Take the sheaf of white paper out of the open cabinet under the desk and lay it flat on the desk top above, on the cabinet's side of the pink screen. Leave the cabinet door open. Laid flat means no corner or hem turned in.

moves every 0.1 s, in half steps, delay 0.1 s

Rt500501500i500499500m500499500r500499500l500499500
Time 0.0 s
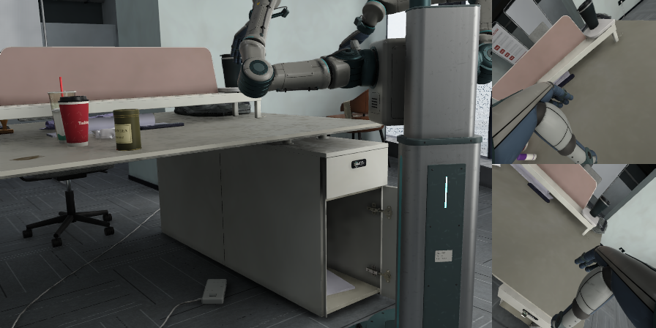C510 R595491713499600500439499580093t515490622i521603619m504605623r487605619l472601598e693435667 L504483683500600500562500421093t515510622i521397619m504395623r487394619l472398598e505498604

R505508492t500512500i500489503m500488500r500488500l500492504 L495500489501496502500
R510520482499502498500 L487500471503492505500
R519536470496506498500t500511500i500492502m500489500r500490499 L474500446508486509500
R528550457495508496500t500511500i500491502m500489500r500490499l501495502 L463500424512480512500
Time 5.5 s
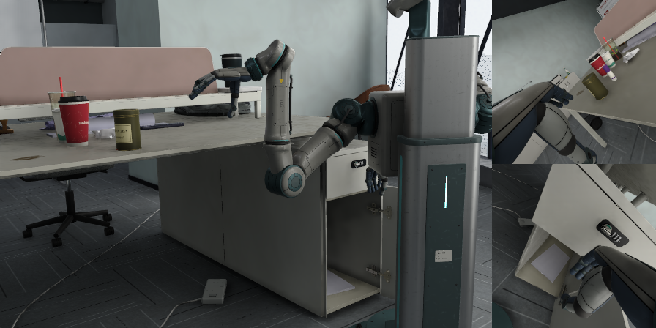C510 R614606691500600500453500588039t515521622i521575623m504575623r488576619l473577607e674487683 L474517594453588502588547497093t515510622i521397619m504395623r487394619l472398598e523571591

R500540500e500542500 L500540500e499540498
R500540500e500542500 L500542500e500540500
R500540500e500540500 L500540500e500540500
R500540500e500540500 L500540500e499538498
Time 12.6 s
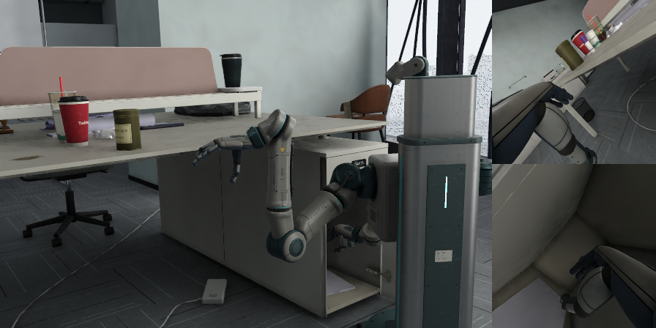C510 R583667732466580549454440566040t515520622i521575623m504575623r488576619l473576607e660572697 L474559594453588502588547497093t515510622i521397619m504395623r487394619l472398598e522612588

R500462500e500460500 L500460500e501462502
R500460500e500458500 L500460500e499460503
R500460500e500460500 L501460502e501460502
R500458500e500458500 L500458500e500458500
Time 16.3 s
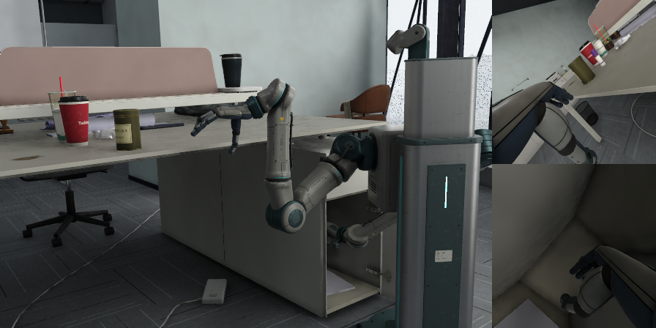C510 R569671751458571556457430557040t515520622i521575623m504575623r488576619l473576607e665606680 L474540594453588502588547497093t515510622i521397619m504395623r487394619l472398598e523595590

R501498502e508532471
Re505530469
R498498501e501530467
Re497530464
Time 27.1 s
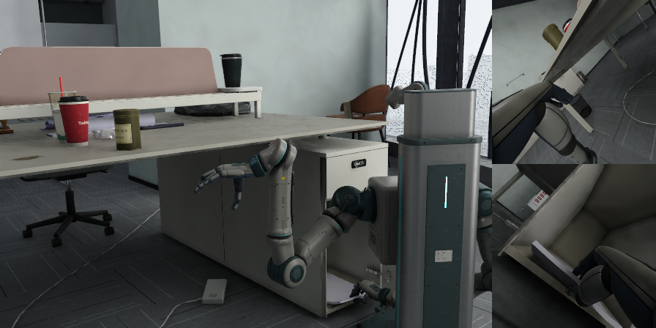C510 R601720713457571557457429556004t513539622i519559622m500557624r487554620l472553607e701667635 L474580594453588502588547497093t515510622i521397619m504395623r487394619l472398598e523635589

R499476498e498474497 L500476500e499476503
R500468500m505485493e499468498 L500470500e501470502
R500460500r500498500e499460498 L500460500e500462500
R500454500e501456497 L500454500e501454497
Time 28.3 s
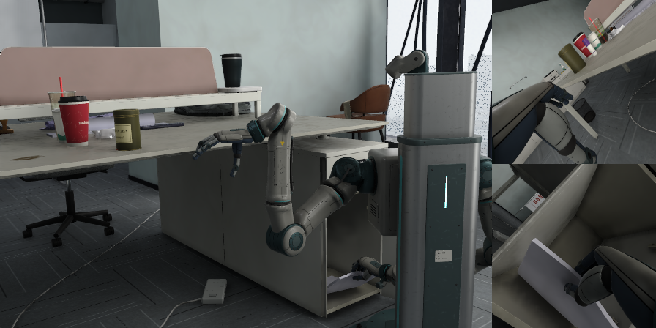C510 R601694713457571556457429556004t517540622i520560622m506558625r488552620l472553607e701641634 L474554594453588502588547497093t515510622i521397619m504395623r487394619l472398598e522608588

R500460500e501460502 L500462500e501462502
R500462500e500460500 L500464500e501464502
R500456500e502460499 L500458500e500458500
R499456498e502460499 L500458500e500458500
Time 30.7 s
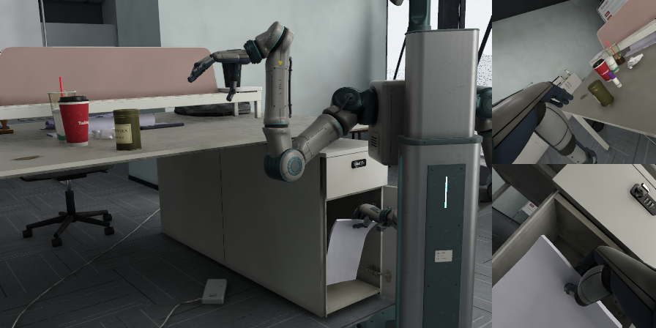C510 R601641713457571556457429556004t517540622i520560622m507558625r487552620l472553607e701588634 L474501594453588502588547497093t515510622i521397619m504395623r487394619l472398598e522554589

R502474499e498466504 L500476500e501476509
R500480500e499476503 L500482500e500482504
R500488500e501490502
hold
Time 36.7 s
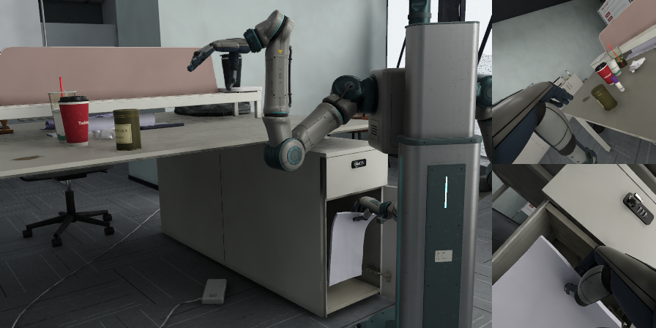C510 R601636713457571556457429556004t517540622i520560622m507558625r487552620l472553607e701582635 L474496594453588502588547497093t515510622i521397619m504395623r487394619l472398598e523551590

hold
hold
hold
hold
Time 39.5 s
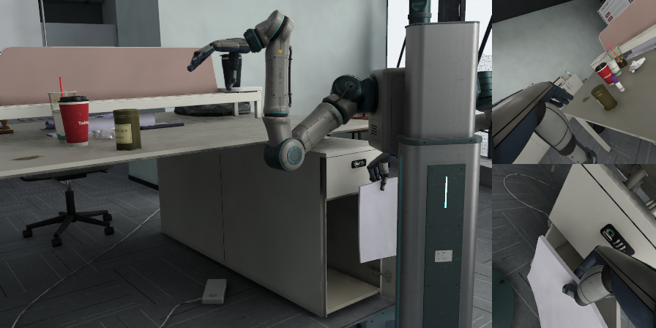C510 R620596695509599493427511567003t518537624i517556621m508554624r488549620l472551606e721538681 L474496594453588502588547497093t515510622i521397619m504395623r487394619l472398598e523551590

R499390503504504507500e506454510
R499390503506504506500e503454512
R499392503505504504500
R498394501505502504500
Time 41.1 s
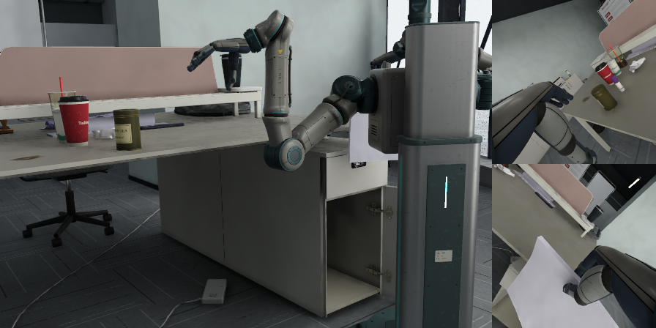C510 R617503698485597518437477574003t518538623i518557621m508555625r488549620l472551606e720494683 L474496594453588502588547497093t515510622i521397619m504395623r487394619l472398598e523551590

R496394505516506514500m497484492e492450484
R495392508516506514500e495446477
R497396507516506514500e495450477
R497414502513506511500
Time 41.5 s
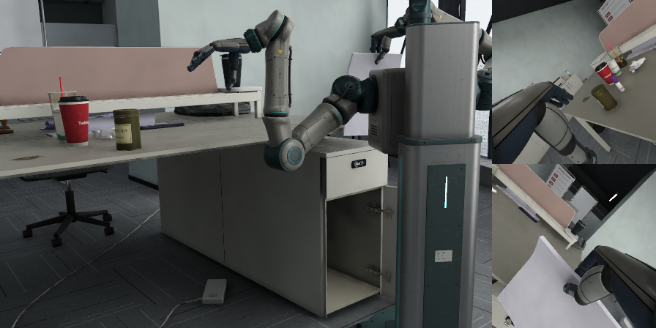C510 R616480700477593530443462573003t517539623i517558622m505555625r488550620l472551606e718483679 L474496594453588502588547497093t515510622i521397619m504395623r487394619l472398598e523551590

R497440502510504508500
R499470503506502506500t504539476
R501490502
hold
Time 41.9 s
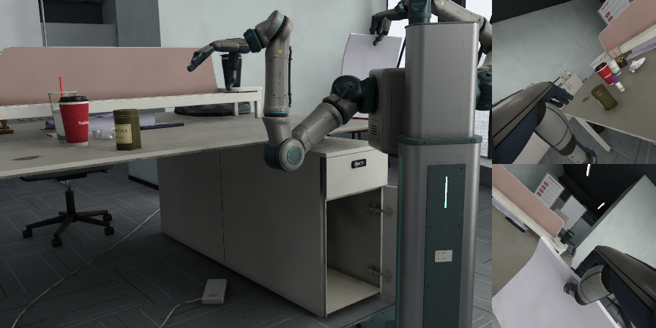C510 R615469701473589536447455572003t517539623i517559622m505556625r487550620l472551606e717480678 L474496594453588502588547497093t515510622i521397619m504395623r487394619l472398598e523551590

hold
hold
hold
hold
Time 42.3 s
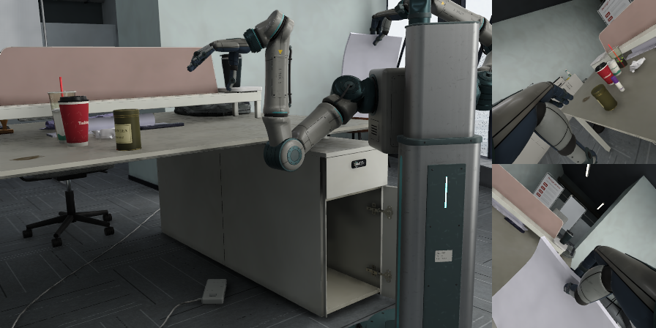C510 R615469701473589536447455572003t517539623i517559622m505556625r487550620l472551606e717480678 L474496594453588502588547497093t515510622i521397619m504395623r487394619l472398598e523551590

hold
hold
hold
hold
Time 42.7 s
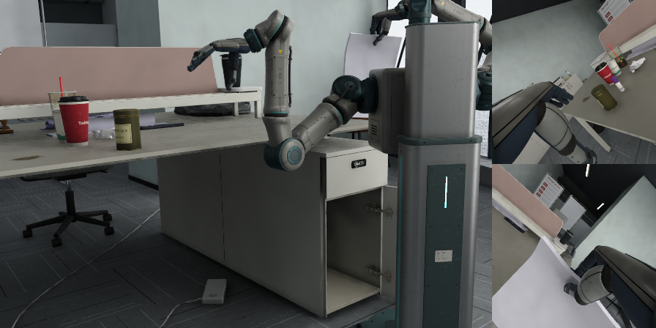C510 R615469701473589536447455572003t517539623i517559622m505556625r487550620l472551606e717480678 L474496594453588502588547497093t515510622i521397619m504395623r487394619l472398598e523551590

hold
hold
hold
hold
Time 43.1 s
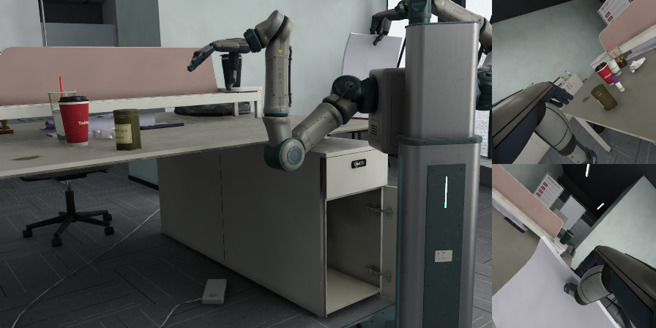C510 R615469701473589536447455572003t517539623i517559622m505556625r487550620l472551606e717480678 L474496594453588502588547497093t515510622i521397619m504395623r487394619l472398598e523551590

hold
hold
hold
hold
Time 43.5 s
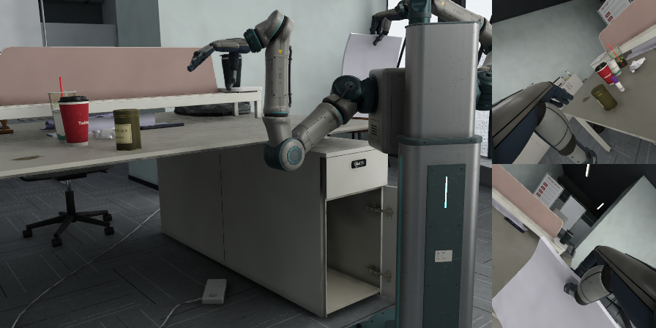C510 R615469701473589536447455572003t517539623i517559622m505556625r487550620l472551606e717480678 L474496594453588502588547497093t515510622i521397619m504395623r487394619l472398598e523551590

R498496501
R485488514504500502500
R469480530509502506500
R451470551513502511500
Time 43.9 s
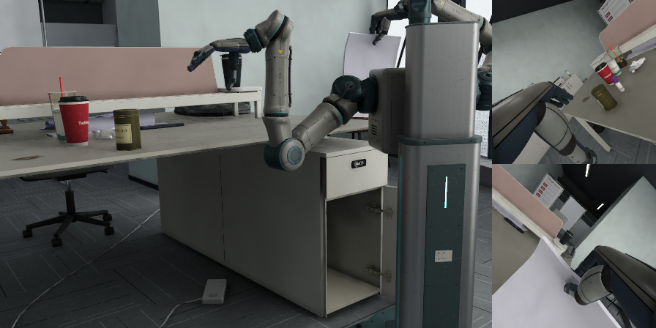C510 R613468703472588538448453571003t517539623i517559622m505556625r487550620l472551606e715479679 L474496594453588502588547497093t515510622i521397619m504395623r487394619l472398598e523551590

R438462564518502515500
R432464570521502515500
R433470571521502515500e446506531
R433480571518502515500e444514532
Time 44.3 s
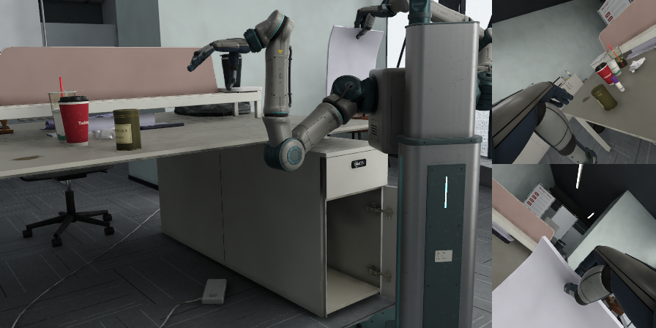C510 R600461718466580549454440565003t517540623i516559622m505556625r487551620l472551606e704478685 L474496594453588502588547497093t515510622i521397619m504395623r487394619l472398598e523551590

R430492573517502513500
R428506574516500511500
R428516574513500511500
R431524575513500511500
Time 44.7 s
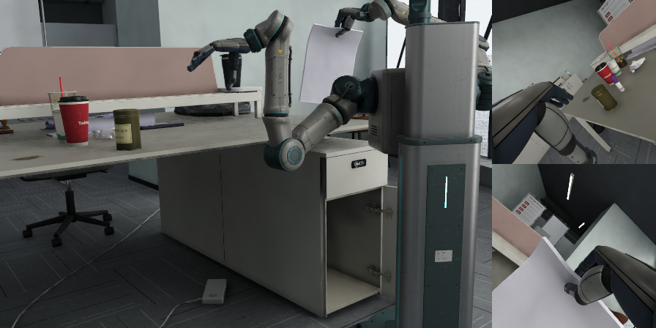C510 R584460734460572557459430558003t517540623i516560622m505556626r487551620l472551606e691482691 L474496594453588502588547497093t515510622i521397619m504395623r487394619l472398598e523551590

R433528574513500511500e442542528
R444534558511500510500
R464542534510500508500
R501550490
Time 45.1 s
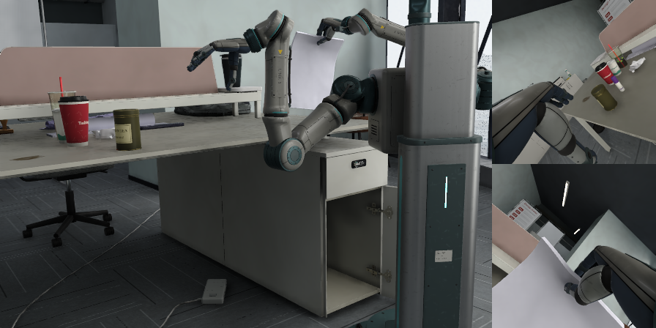C510 R571468749456565563463424553003t517540622i516560622m505557626r487551621l472551606e682490695 L474496594453588502588547497093t515510622i521397619m504395623r487394619l472398598e523551590

R534554449
R554548427e571520497
R557548421e569520493
R549554430
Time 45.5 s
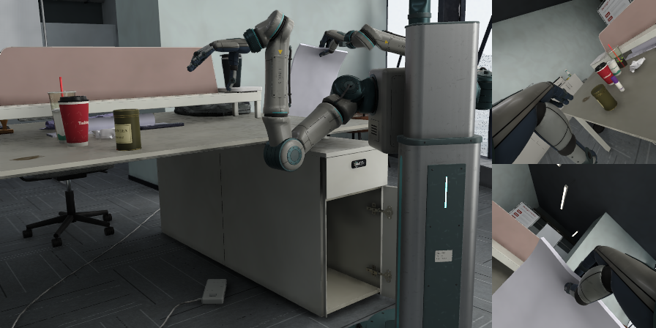C510 R578479738455562564464422551003t517541622i516560622m505557626r487551621l472551606e694494695 L474496594453588502588547497093t515510622i521397619m504395623r487394619l472398598e523551590

R539566445
R529582463497500499500e536532497
R519596477e524542501 L500500500
R511604487e514548503
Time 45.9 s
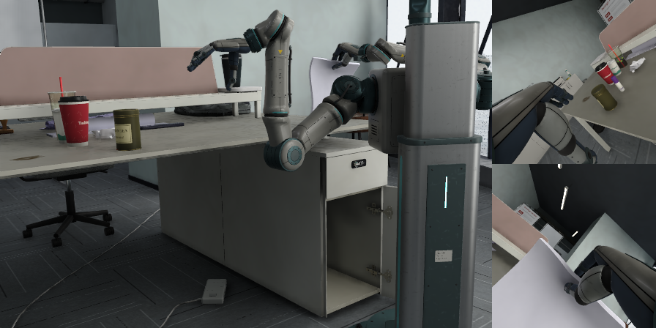C510 R586495727455563564464422551003t517540622i516560622m505557626r487552621l472551606e703501694 L474496594453588502588547497093t515510622i521397619m504395623r487394619l472398598e523551590

R505604492e509548504
R501604497e500550504
R495600508499500498500e496550505
R482594525497500499500e485552507 Le500500500
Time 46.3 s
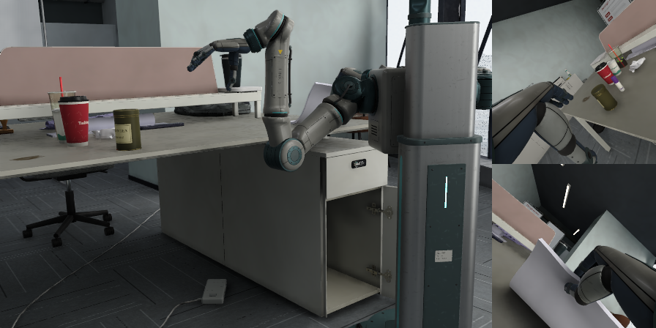C510 R586518726455563563464422552003t517541622i516560622m505557626r487551620l472551606e704512695 L474496594453588502588547497093t515510622i521397619m504395623r487394619l472398598e523551590

R474586537e476552507
R473570536e474540507
R478548530e482528504
R489524516500500500500e489514502
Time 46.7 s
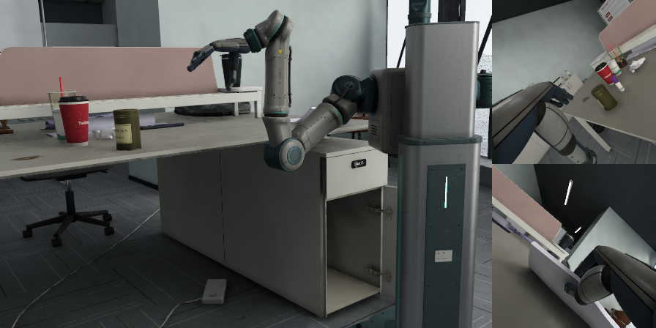C510 R581535733456564563463423552003t517541622i516560622m505557626r487551620l472551606e699521696 L474496594453588502588547497093t515510622i521397619m504395623r487394619l472398598e523551590

Re496504500
hold
hold
hold
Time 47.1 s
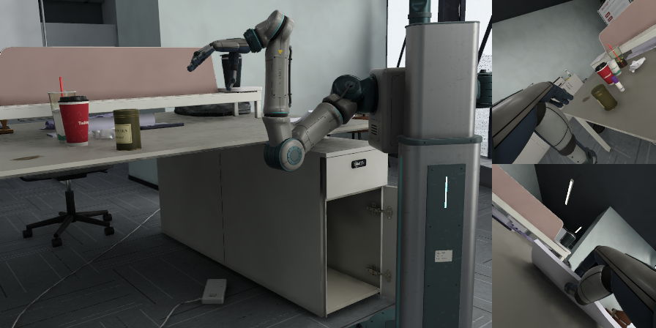C510 R580537735456564563463423552003t517541622i516560622m505557626r487551620l472551606e698521697 L474496594453588502588547497093t515510622i521397619m504395623r487394619l472398598e523551590

Rt503533480i503481493m500485492r500500499l500502500
Rt501515492i503492498m499499498r499510501l498508501
Rt499491499i503506501m500510497r500514500l500518502
Rt498483500i503511501m501514498r500519499l501518501
Rt497481500i503513501m501514498l501512500
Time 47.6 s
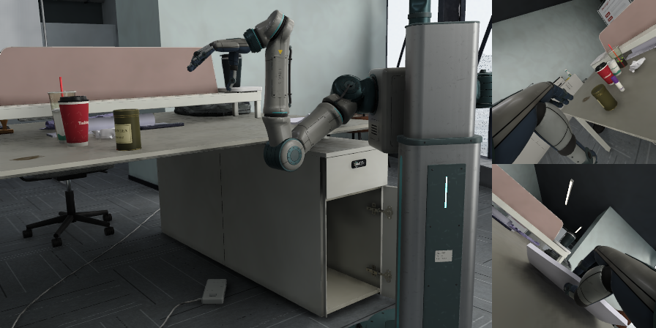C510 R580537735456564563463423552017t516533622i519565623m504565623r487565620l471567608e698521697 L474496594453588502588547497093t515510622i521397619m504395623r487394619l472398598e523551590

Rt498485499i502508500m501507499r501507499l501507499
Rt499491499i501502500
Rt499496499
R500500500t499500499
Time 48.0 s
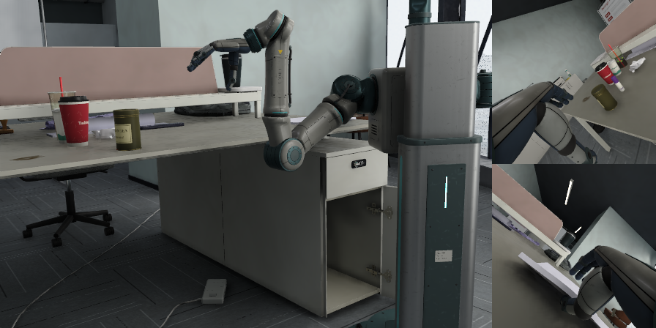C510 R580537735456564563463423552040t515517621i521572623m504572623r488572619l472573607e698521696 L474496594453588502588547497093t515510622i521397619m504395623r487394619l472398598e523551590

Rt500503500
Rt500504500
Rt500505500
R504498495t500506500
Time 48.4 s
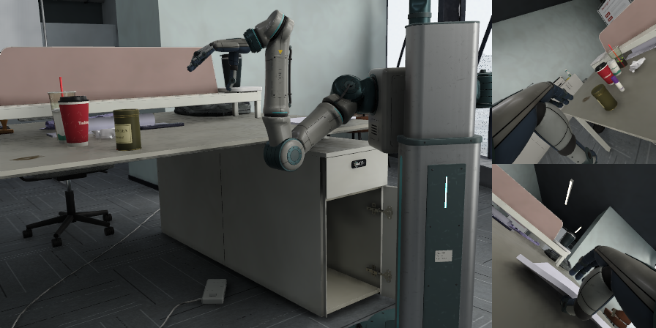C510 R580537735456564563463423552038t514518621i521572623m505572622r488572619l472574607e698521696 L474496594453588502588547497093t515510622i521397619m504395623r487394619l472398598e523551590

R511498484t500506500
R522498470
R531496455t501504500
R535488453t501488500i500513500m499513500r500513500l501510499e531494490
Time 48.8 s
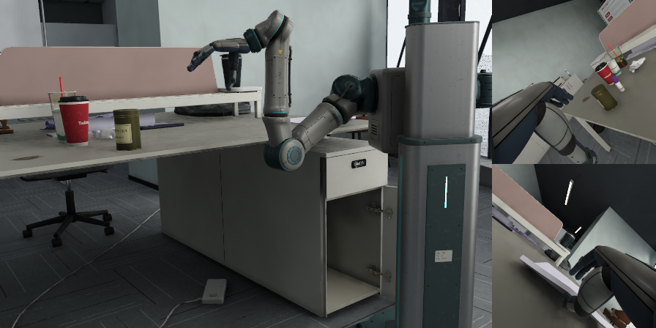C510 R585536729456564563463423552033t515523622i521572623m505572622r488572619l472574607e702520695 L474496594453588502588547497093t515510622i521397619m504395623r487394619l472398598e523551590

R530478458499500498500t501484500i500514500m499514500r500514500l501512498e530490491
R525464464t500486500i500512500r500512500e519478493
R520452471t500494500l499506498e513470494
R518446475r500502500e516470495
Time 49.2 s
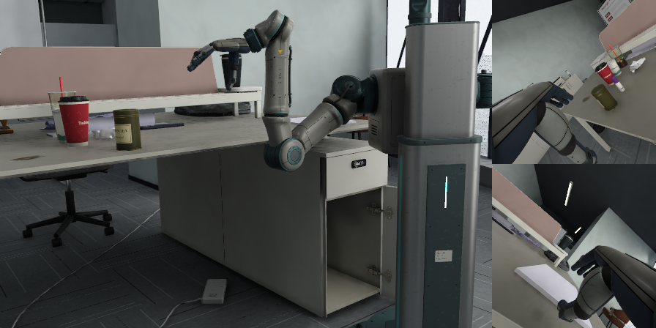C510 R590529720456564563463423553062t515509622i521586623m504586622r488586620l473586605e707516694 L474496594453588502588547497093t515510622i521397619m504395623r487394619l472398598e523551590

R519444477
R515448479
R511462484
R505476490
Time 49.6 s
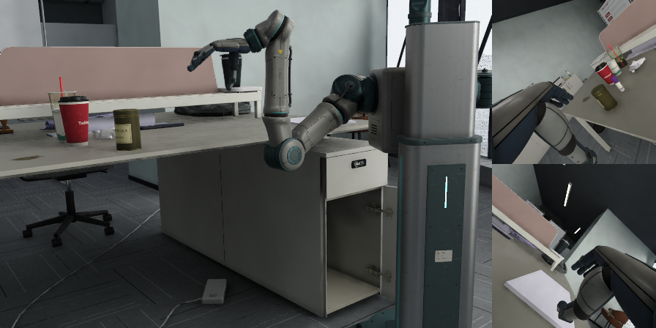C510 R593519716456564562463424553063t515509622i521587623m504586622r488586620l472587605e710511693 L474496594453588502588547497093t515510622i521397619m504395623r487394619l472398598e523551590

R502490496
hold
hold
hold
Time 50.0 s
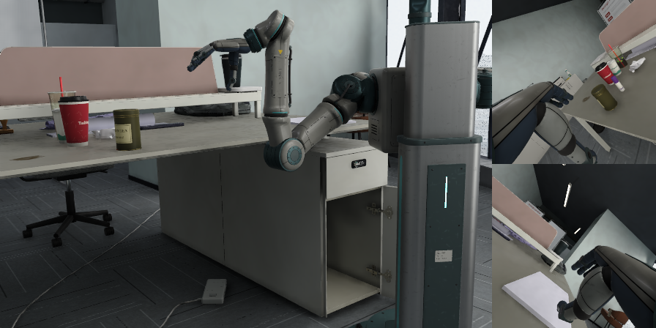C510 R594517715456564562463424553063t515509622i521587623m504586622r488586620l472587605e710508692 L474496594453588502588547497093t515510622i521397619m504395623r487394619l472398598e523551590

hold
hold
hold
hold
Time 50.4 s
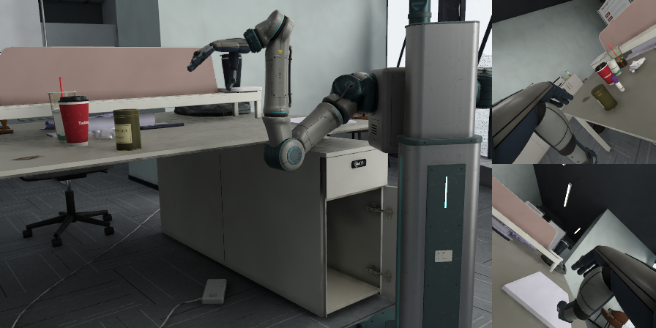C510 R594517715456564562463424553063t515509622i521587623m504586622r488586620l472587605e710508692 L474496594453588502588547497093t515510622i521397619m504395623r487394619l472398598e523551590

hold
hold
hold
hold
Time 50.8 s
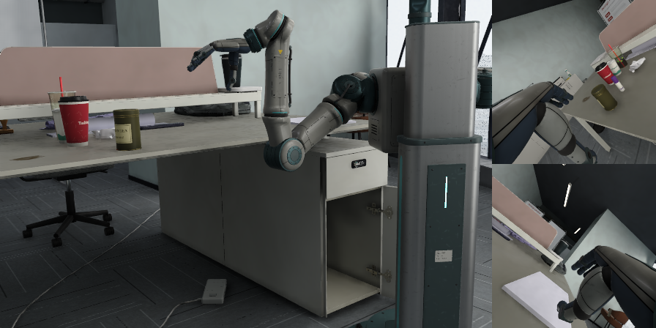C510 R594517715456564562463424553063t515509622i521587623m504586622r488586620l472587605e710508692 L474496594453588502588547497093t515510622i521397619m504395623r487394619l472398598e523551590

done
